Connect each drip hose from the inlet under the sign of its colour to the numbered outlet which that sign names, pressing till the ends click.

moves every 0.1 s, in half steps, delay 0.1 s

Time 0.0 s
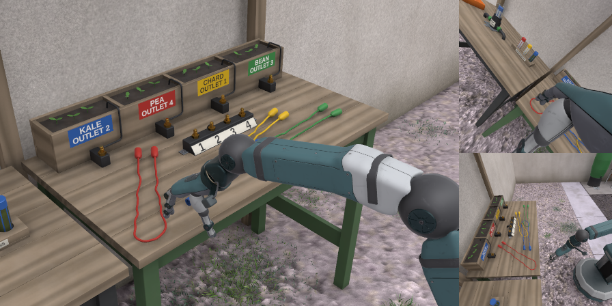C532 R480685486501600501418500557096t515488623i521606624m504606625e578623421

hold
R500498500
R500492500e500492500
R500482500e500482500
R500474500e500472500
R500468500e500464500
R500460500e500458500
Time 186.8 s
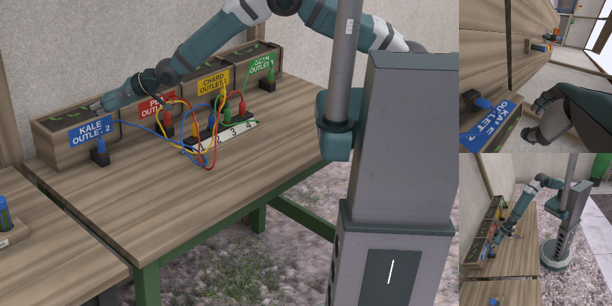C532 R416672598445552565427507432038t515520625i521573626m504574625e535587577

R582454489499500487500t500499500i500501500m500501500
R588488489499500487500t500496500i500503500m500503500
R578504490499500487500
R559512492498500489500
R540512496498500491500m500501500
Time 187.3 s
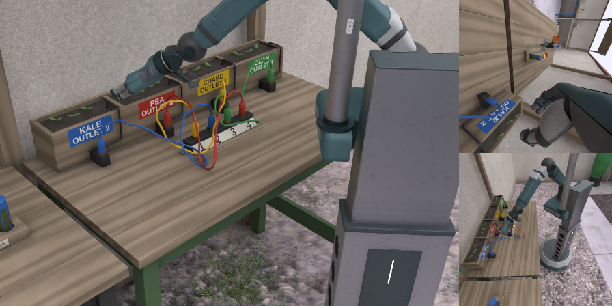C532 R435661595450558564428513432044t515517625i521576626m504577626e549568575

R523508499
hold
hold
hold
hold
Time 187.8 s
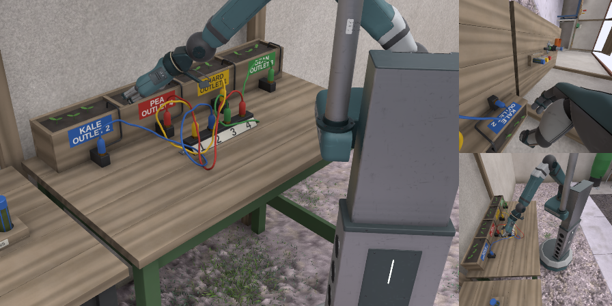C532 R441662595452560564429515432046t515516625i521577626m504577626e551566574

hold
hold
hold
hold
hold
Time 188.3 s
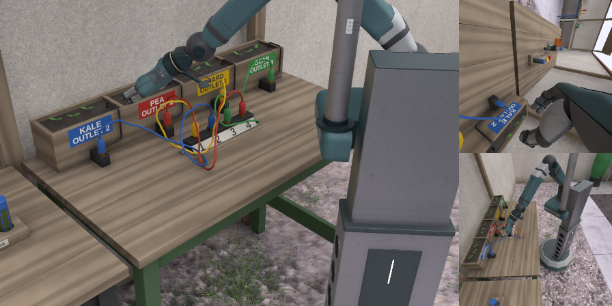C532 R441662595452560564429515432046t515516625i521577626m504577626e551566574

hold
hold
hold
R502500500
done
